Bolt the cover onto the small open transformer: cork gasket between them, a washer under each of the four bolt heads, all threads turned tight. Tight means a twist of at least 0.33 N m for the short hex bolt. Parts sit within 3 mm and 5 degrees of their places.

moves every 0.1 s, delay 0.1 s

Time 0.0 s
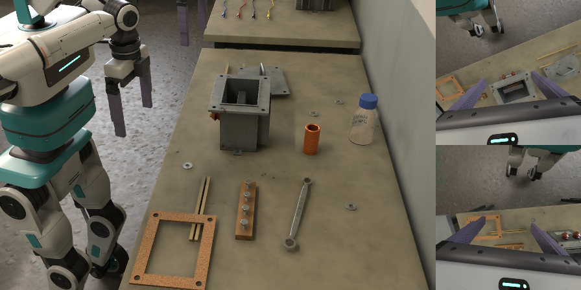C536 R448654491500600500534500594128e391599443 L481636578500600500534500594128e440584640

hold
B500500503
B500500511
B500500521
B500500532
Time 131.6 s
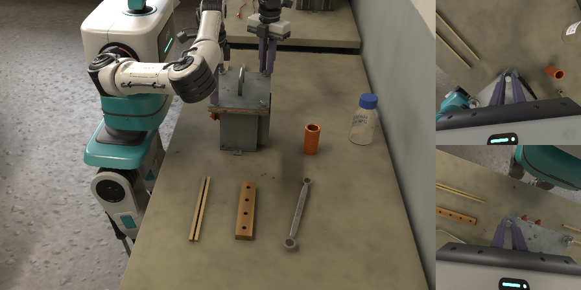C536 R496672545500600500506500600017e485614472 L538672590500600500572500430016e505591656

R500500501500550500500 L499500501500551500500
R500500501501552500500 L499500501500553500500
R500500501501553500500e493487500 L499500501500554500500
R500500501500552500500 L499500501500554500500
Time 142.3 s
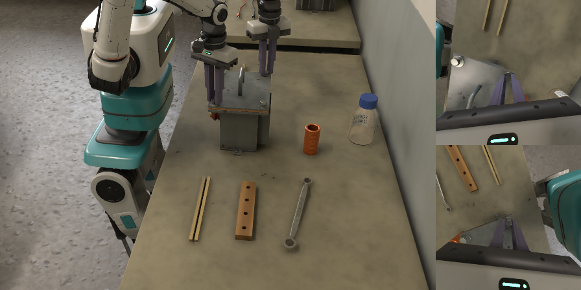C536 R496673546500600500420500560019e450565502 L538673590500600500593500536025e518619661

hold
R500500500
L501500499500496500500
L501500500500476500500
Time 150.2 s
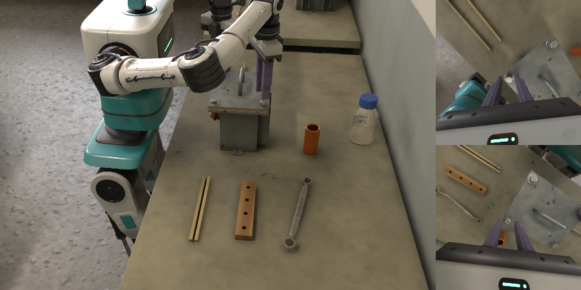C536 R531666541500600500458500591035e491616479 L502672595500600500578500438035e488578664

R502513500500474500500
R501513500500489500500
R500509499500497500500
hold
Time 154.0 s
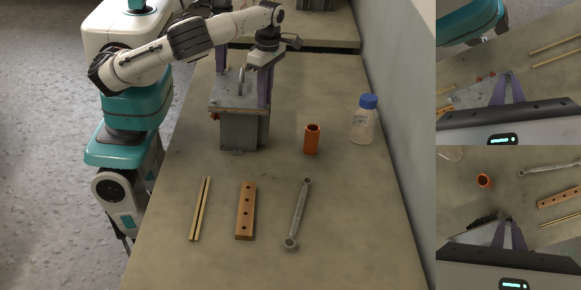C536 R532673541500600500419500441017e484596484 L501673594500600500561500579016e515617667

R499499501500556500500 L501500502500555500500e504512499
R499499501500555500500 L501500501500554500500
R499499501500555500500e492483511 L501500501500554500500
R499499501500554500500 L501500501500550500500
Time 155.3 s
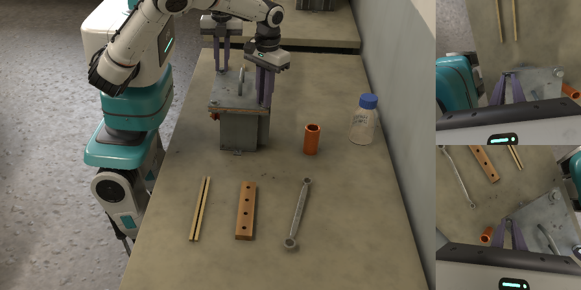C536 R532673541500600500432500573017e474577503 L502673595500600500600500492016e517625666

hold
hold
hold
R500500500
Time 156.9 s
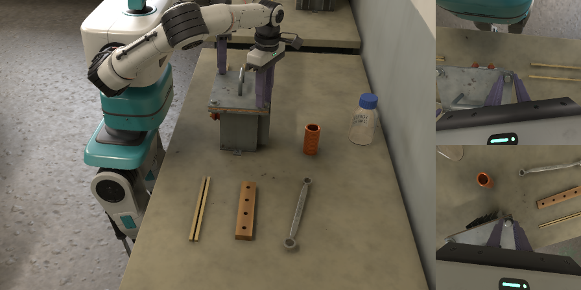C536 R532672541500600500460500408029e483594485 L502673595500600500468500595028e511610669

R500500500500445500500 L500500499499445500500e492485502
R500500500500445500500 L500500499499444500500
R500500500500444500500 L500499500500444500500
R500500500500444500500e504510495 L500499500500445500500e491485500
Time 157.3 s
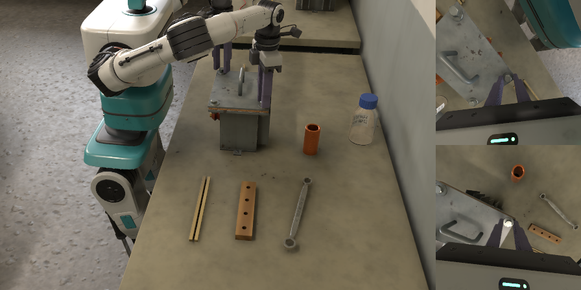C536 R532672541500600500541500409029e485600482 L502673595500600500408500540028e508604669

R500501500500445500500 L500500500500445500500
R500500500500445500500 L500500500500445500500e490484500
R500500500500445500500 L500500500500445500500
R500500500500444500500 L500500500500445500500
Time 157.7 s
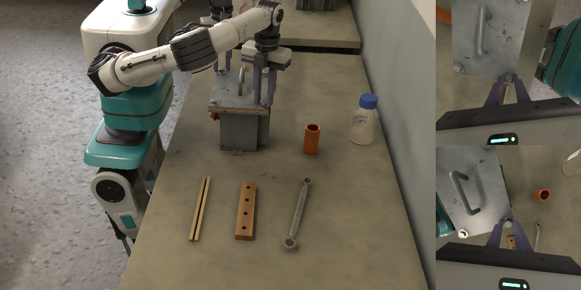C536 R532672541500600500595500470029e487605480 L502673595500600500409500459028e504597669

R499500500500444501500e503508498 L499500500500444500500e488483499
R500500500500445500500e501502500 L500500500500444500500
R500500500500445500500 L500500500500445500500
R500500500500444500500 L500500500500445499500
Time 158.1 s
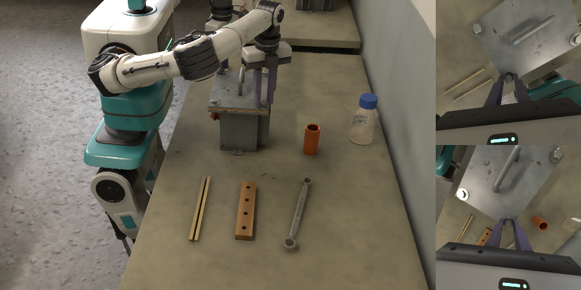C536 R532672541500600500586500550029e488608480 L502673595500600500470500405028e499590668

R501500500500444500500e503508499 L500500499500445499500e485481494
R500500500499445500500 L500499499500445500500
R499500500499445500500 L500499500500445500500
R500501500500444500500 L500500500500444500500e482481491
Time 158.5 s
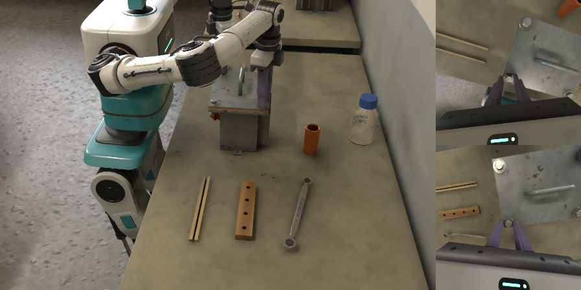C536 R532672541500600500520500598029e490612479 L502672594500600500550500414028e492582665

R500500500500444500500 L500500500500444500500
R500500500500445500500e502505500 L500500500500445500500
R500500501500454500500 L500500500500454500500
R500500501500475500500 L500500500500475500500
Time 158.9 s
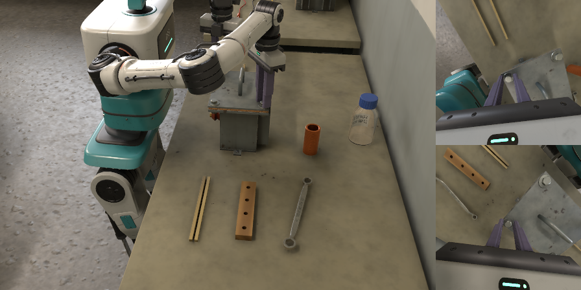C536 R532673541500600500442500582029e491615479 L502673595500600500598500479028e484574661

R500500500499492500500
hold
hold
R500500500500501500472 L500500500500500500472
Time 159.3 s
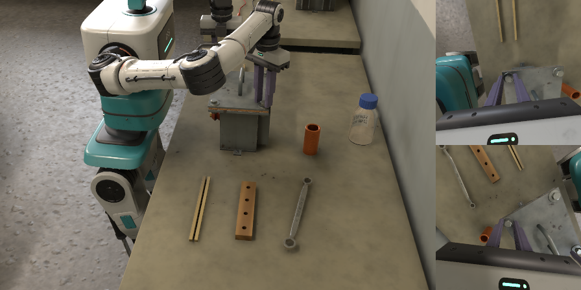C536 R532673541500600499431500573029e491615479 L502673595500600500600500492028e484574660

hold
hold
hold
hold
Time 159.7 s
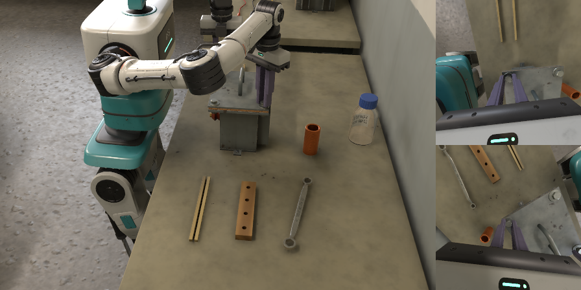C536 R532673541500600499432501573017e491615479 L502673594500600500600500492016e484574660

hold
R499500500501508500500 L500500500500509500500
R499500500501530500500 L500500500500530500500
R499500500500548500500 L499500500500548500500
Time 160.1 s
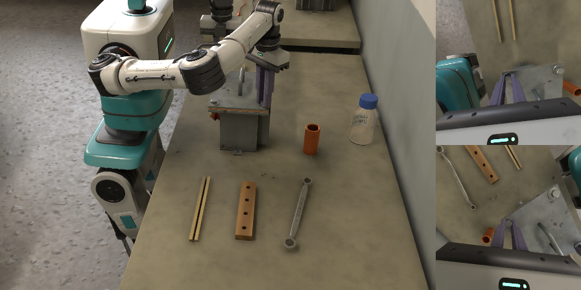C536 R532673541500600500447501585017e491615479 L502673594500600500596500472016e486576662

R499500500500555500500e497491501 L499500500500555500500
R499500500501555500500 L499500501500555500500e517517510
R500500500500555500500 L499500501500555500500
R499500500500556500500 L499500501500555500500
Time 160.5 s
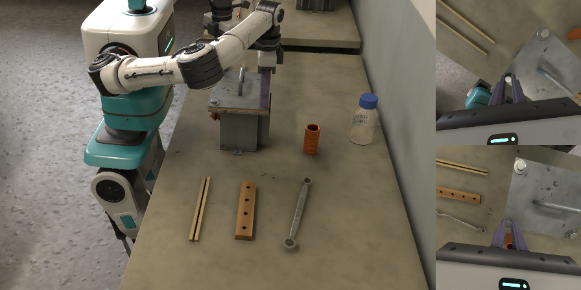C536 R532673541500600499527501596017e490611480 L502673594500600500544500410016e494584666

R499500500501556499500e495490500 L499500501500555500500
R499500500500556500500 L499500501500556500500
R499500500500555500500 L499500501500556500500e512516504
R499500500500555499500 L499500501500555500500
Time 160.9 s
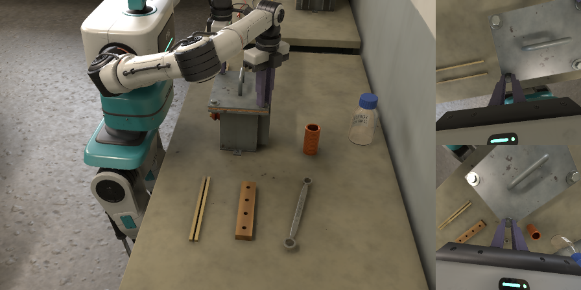C536 R532673541500600500590500544017e488607480 L502673594500600500463500407016e500591668

R499500499500556500500e495489502 L499500501500555500500
R499500500500556500500 L499500501500556500500
R499500500500555499500 L499500501500556500500e509515502
R499500500500555499500 L499500502500555500500
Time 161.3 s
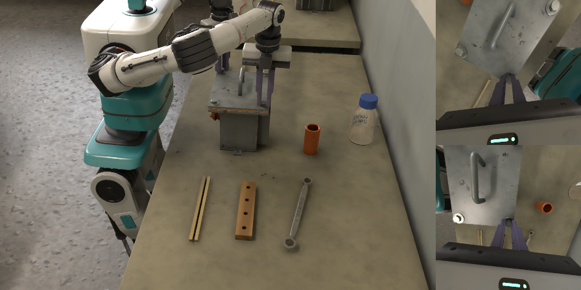C536 R532673541500600500593500463017e486602482 L502673594500600500406500466016e505599669

R499500500500556499500e494486504 L499500502500555500500
R499500500500556500500 L499500502500555500500
R499500500500555500500 L500500502500556500500
R499500500500555500500 L500500502500556500500e506513500
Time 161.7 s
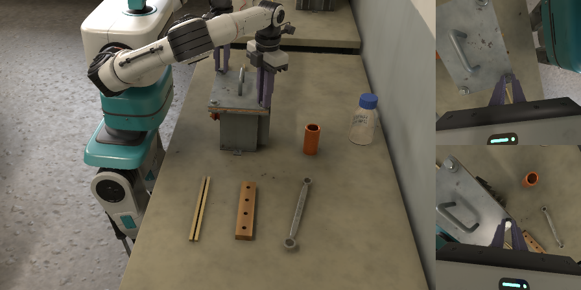C536 R532673541500600500525500403017e484597484 L502673594500600500417500556016e510606669

R499500500500556500500 L500500502500555500500
R499500500500556500500e493484509 L500500502500555500500
R499500500500555500500 L500500502500556500500
R499500500500555500500 L500500501500556500500
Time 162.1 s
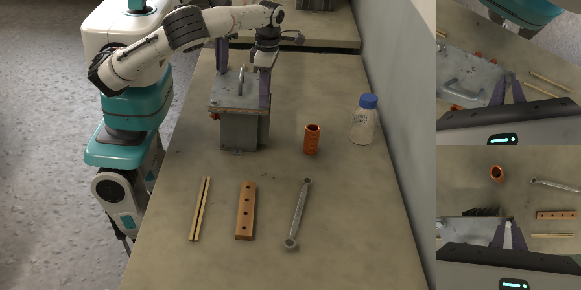C536 R532673541500600500453500412017e482591487 L502673594500600500475500597016e512612669

R499500500500556500500 L500500501500555500500e505512498
R499500501500556500500 L500500501500555500500
R499500501500555500500e496492507 L500500501500556500500
R499500501500555500500 L500500501500556500500
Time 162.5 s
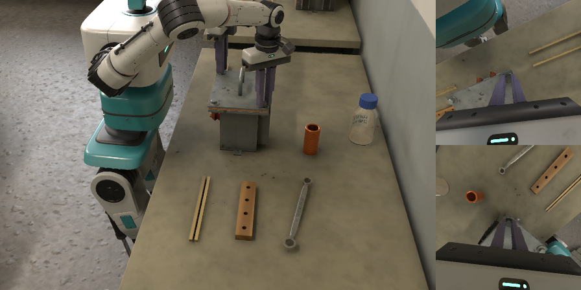C536 R532673541500600500403500476017e479586491 L502673594500600500555500583016e515618667

R499500501500555500500 L500500501500556500500e504511498
R500500501500555500500 L500500501500555500500
R500500501500553500500 L500500501500553500500
R499500501500546500500e489481527 L500500501500546500500
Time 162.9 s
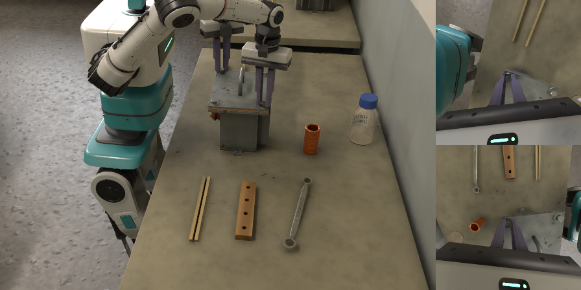C536 R532673541500600500416500554017e476581497 L502673594500600500599500516016e517623666

R500500501500527500500e490484524 L499500501500527500500
R500500500500509500500 L499500501500509500500
hold
hold
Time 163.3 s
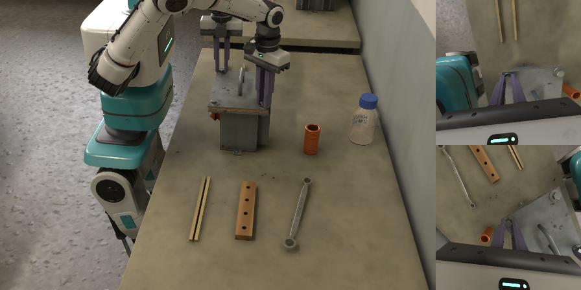C536 R532673541500600500432500573017e474577503 L502673594500600500600500491016e518625665

R500500501500500500512 L499500501500500500512
hold
hold
hold
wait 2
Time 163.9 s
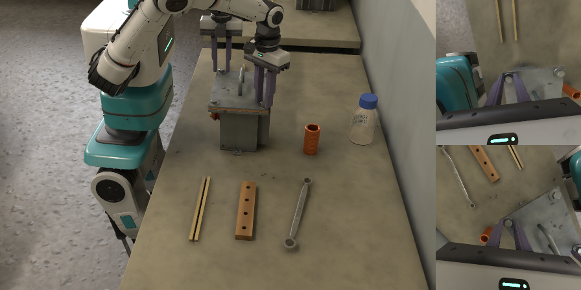C536 R532673541500600500432500573029e474577503 L502673595500600500600500491028e517625665

R500500499500494500500 L500500499500494500500
R500500500500475500500 L500500499500474500500
R500500500500456500500 L500500500500455500500e496487504
R500500499500448500500e510517477 L500500500500446500500
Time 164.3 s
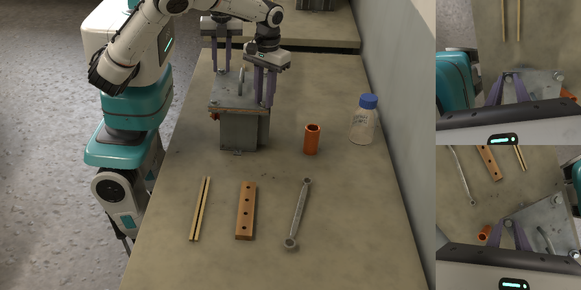C536 R532673541500600500415500553029e475579499 L502673594500600500598500518028e517622666

R500500500500447500500e511521476 L500499500500444500500
R500500500500447500500 L500499500500444500500
R500499500500447500500 L500500500500445500500
R500500500500447500500 L500500500500445500500e495487504
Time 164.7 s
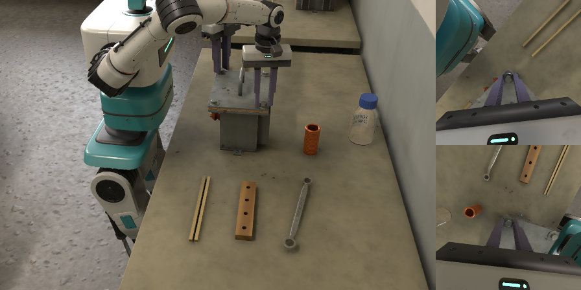C536 R532673541500600500403500476029e480587490 L502673594500600501553499585028e515617667

R500500500500447500500 L500500500499444500500
R500500500500447500500 L500500500499444500500e493486504
R500500500500447500500 L500500500500445500500
R500500500500447500500 L500500500500445500500e493485502
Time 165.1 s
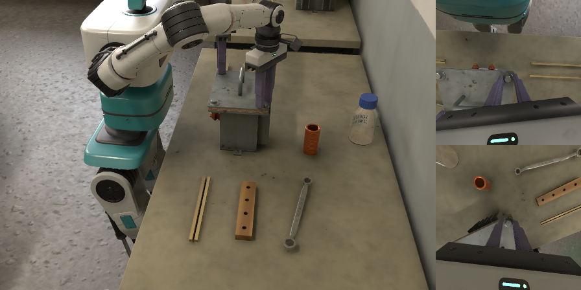C536 R532673541500600500450500414029e483594486 L502673595500600500472500596028e512611669

R500501500500447500500 L500500499500445500500
R500500500500447500500e504510494 L500500500500444500500
R500500500500447500500 L500500500500444500500
R500500500500447500500 L500500500499445500500e490484502
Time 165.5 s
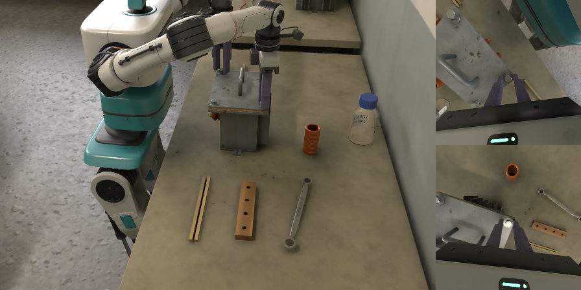C536 R532673541500600500527500404029e485599483 L502673594500600501410500543028e509604669

R500501500500446500500 L500500500499445500500
R500500500500446500500 L500499500500445500500
R500500500500447500500e503508497 L500500500500445500500
R500500500500447500500 L500500500500444500500
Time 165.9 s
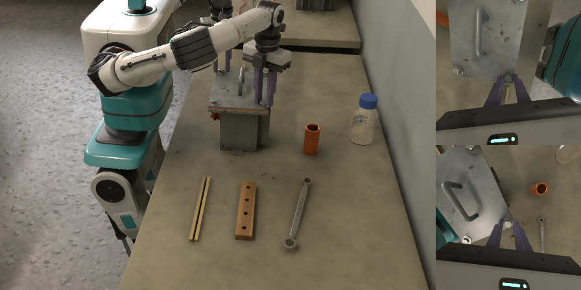C536 R532673541500600500588500453029e487604481 L502673594500600500407500463028e505598669

R500500500500447500500 L500500501500444500500e488482498
R499501500500447500500 L500499500500445500500
R500500500500447500500e502505499 L500500500500445500500
R500500500500447500500 L500500500500445500500
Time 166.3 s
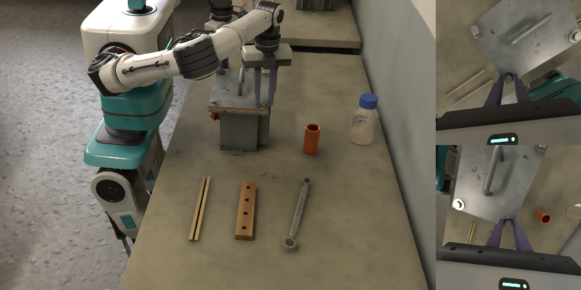C536 R532673541500600500595500531029e488607480 L502673594500600500466500406028e500591668

R500499500500446500500e502505500 L500500500500445500500e485481495
R500500500499446500500 L500500500500444500500
R500500500499452500500 L499499500500444500500
R500500500500471500500 L499500500500445500500
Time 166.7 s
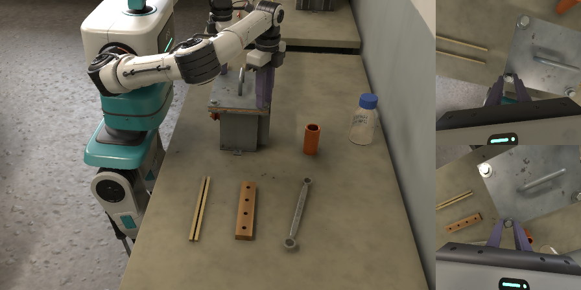C536 R532673541500600500544500590029e489610479 L502673595500600500547500412028e493583666

L500500500500445500500
L500500500500445500500e479480488
L500500500500450500500
L500500500500470500500
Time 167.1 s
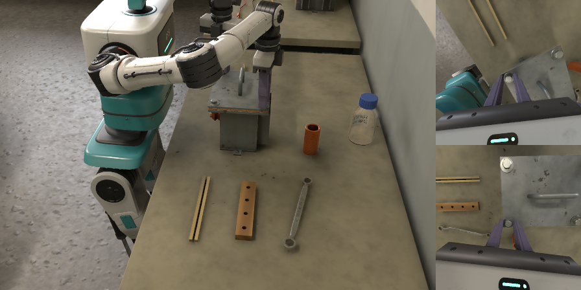C536 R532673541500600500529500596029e489611479 L502673595500600500597500475028e485575661

hold
L501500500500499500500
hold
R500500500500500500472 L500500500500500500472
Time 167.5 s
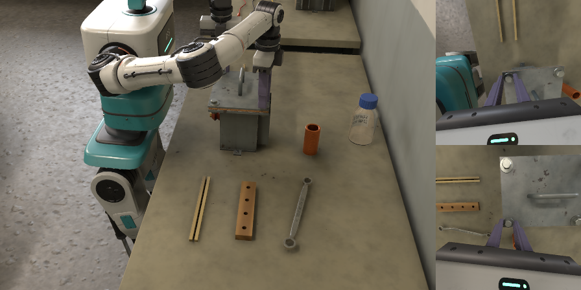C536 R532673541500600500529500596029e489611479 L502673594500600500600500492028e484574661

hold
hold
hold
hold
hold
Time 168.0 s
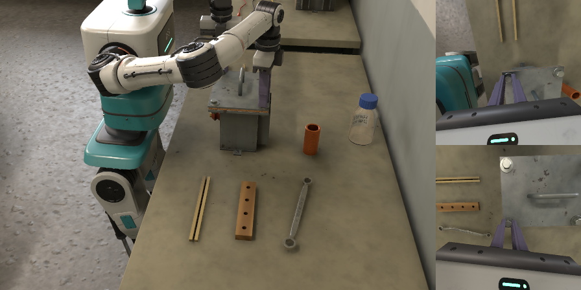C536 R532673541500600500529500596017e489611479 L502673595500600500600500492016e484574661

R500500500500505500500 L499500500500505500500
R500500500500524500500 L499500500500525500500
R500501500500543500500e497491502 L499500500500544500500
R499501500500552500500 L499500500500551500500
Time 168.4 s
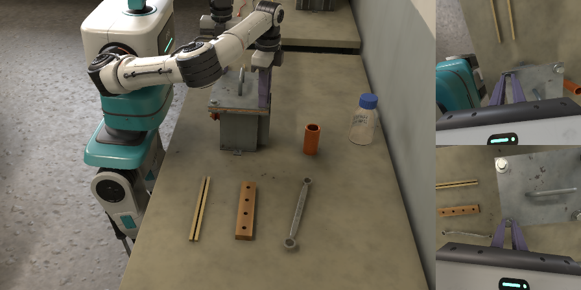C536 R532673541500600500559500581017e489609480 L502673594500600500591500459016e488577663

R499501500500553500500 L499500500500552500500
R499501500500553500500 L499500500501553500500
R499501500500553500500e496490502 L499500500501553500500
R499501500500553500500 L499500500500553500500
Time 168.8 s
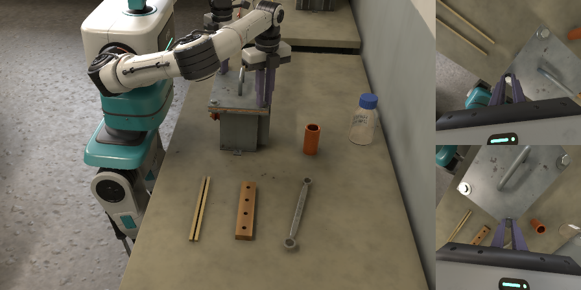C536 R532673541500600500597500523017e487605481 L502673594500600500545500411016e496585667

R499501500500553500500 L499500500500553500500e513516505
R499501500500553500500 L499500500500553500500
R499501500500553500500e494488503 L499500501500553500500
R498501500500553500500 L499500501500553500500
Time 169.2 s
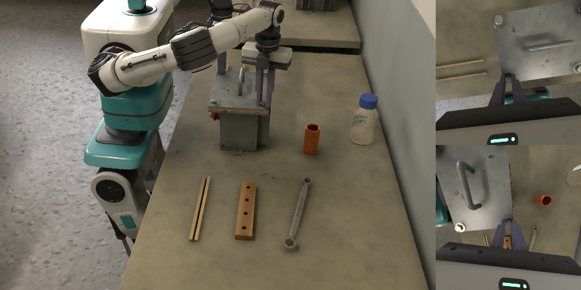C536 R532673541500600500579500438017e486601482 L502673594500600500459500409016e501593668

R498501500500553500500 L499500501500553500500e510514502
R498501500500552499500 L499500501500553500500
R498501500500552499500 L499500501500553500500
R498501501500553500500e494486508 L499500501500553500500
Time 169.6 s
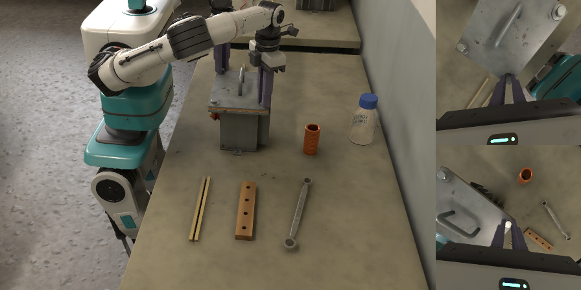C536 R532673541500600500521500402017e484596484 L502673594500600500410500456016e506599669

R498501501500553500500 L499500501500553500500
R499501501500553500500 L499500501500553500500e507513500
R499501501500553500500 L499500501500552500500
R499501501500553500500 L499500501500552500500
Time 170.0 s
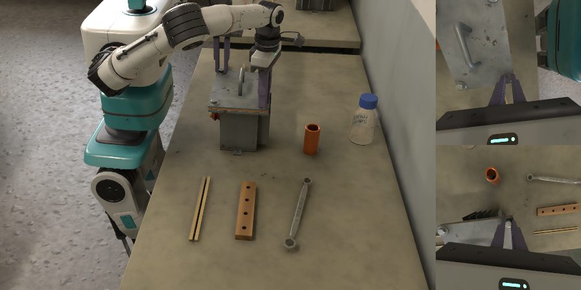C536 R532673541500600500444500417017e481590488 L502673594500600500406500534016e509606669

R499501501500553500500 L500500501500553500500e506513499
R499501501500554500500e496492508 L500500501500553500500
R500501501500551500500 L500500501500552500500
R500501499500533500500 L500500501500552500500
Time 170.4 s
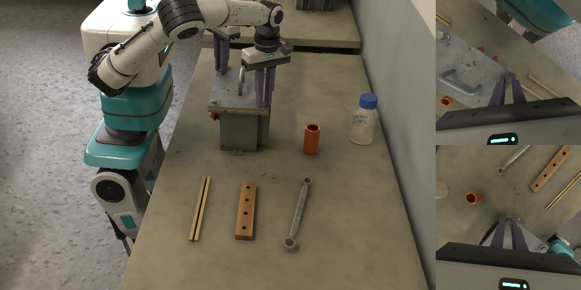C536 R532673542500600500403500478019e479586492 L502673594500600500458500591016e512611668

L500500501500552500500e505512499
L500500501500552500500
L500500501500553500500
L500500501500555500500e505512498
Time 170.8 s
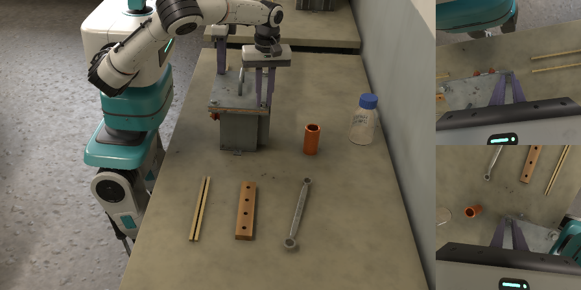C536 R532673541501600500400501496019e479585492 L502673594500600500532500595017e515617668

L499500501500551500500
L499500501500532500500
L500500500500513500500
hold
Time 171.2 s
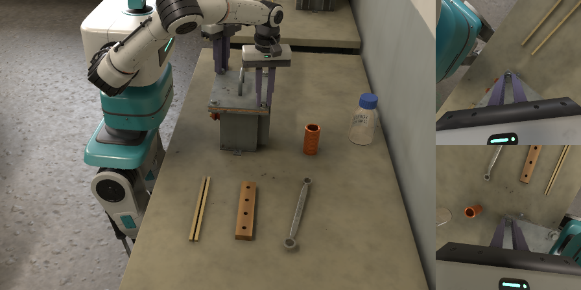C536 R532673541501600500400501496019e479585492 L502673595500600500577500564019e516620667

L500500500
R499501500500502501516 L500500500500502499516
hold
hold
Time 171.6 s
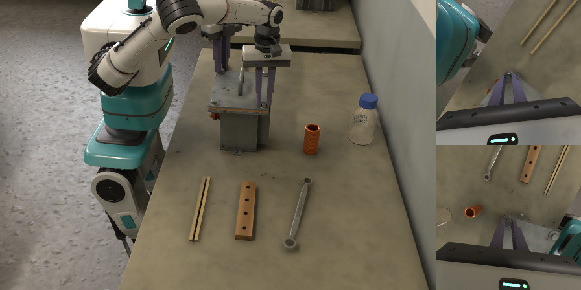C536 R532673541500600500400500497019e479585492 L502673594500600500578500563019e516620667

hold
R500501500
R501500500500500500500
hold
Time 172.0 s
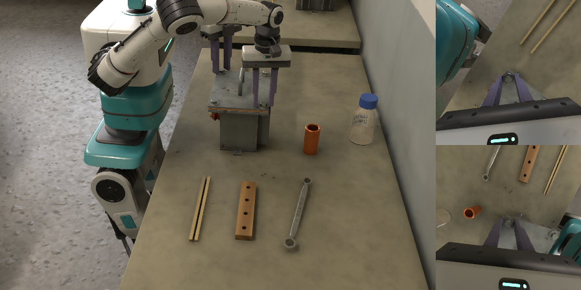C536 R532674541500600500400500498035e479585492 L502673594500600500578500562035e516620667

hold
R500498500 L500498500
R500488499 L500488501
R499476497 L501476503e495486502
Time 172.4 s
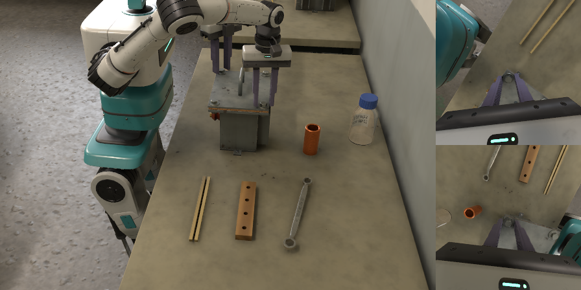C536 R532670541500600500400500498035e478585492 L502670595500600500578500562035e516619667

R498467488 L501468512e487476513
R497465478 L502466522e482478522
R496473470e487504475 L503473530500500501500e481488529
R496482467e490510472 L504482533e478492531
